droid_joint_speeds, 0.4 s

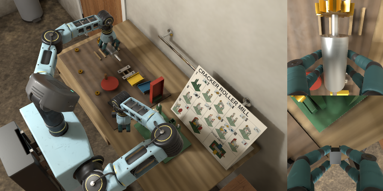R joints 109 11 -109 113 -79 69 42, 330 30 919, 0 0 -100, -56 -83 -1, 17, tips 19 -16 130, 19 17 131, -19 17 130, -19 -16 130. L joints 103 61 -112 62 -80 83 0, 531 497 936, 0 0 -100, 100 1 0, 42, tips 19 28 130, 19 -30 131, -19 -30 131, -19 29 131. Torso joints 676. Base. Camera 29 -559 2119, 33 47 -82, 82 -58 -1

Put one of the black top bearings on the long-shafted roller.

[-0.01, -0.04, 0.00, -0.06, 0.01, 0.01, -0.02, 0.98, 0.000, 0.000, 0.000, 0.000, 0.000, 0.000, 0.000, 0.000, 0.000, 0.000, 0.000, 0.000, -0.03, -0.03, 0.00, -0.08, 0.02, -0.01, -0.05, 0.76, 0.000, 0.000, 0.000, 0.000, 0.000, 0.000, 0.000, 0.000, 0.000, 0.000, 0.000, 0.000, 0.000, -0.110, -0.129, -0.008]
